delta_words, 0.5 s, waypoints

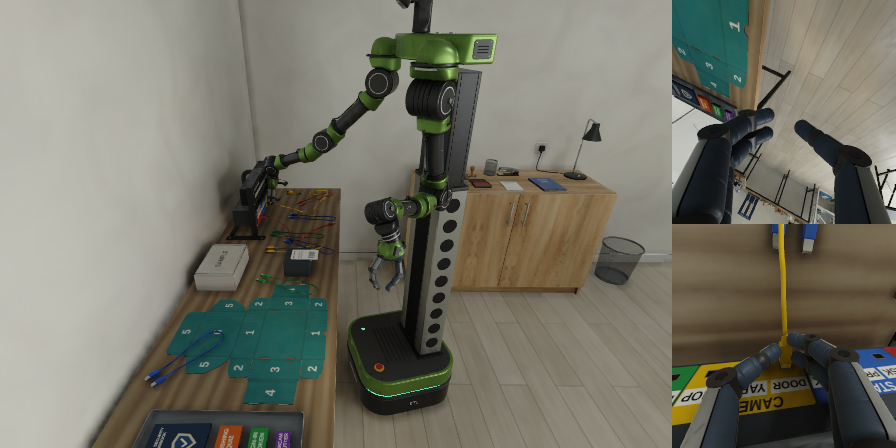R -367 843 1882, -12 98 -13, 6 -12 -99, 6, tips 0 -11 145, 12 11 147, -12 14 147. L 144 715 945, -25 88 -41, 93 33 16, 22, tips 0 20 146, 12 -19 147, -12 -19 147. Base. Camera 1706, 0 46 89, 100 1 0

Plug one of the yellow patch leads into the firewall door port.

R left 16 up 3 tipleft 1 close 6t500512495i500490496m500488496 L left 1 tipaway 0 close 1t500500500i500499499m500499499 B500500500
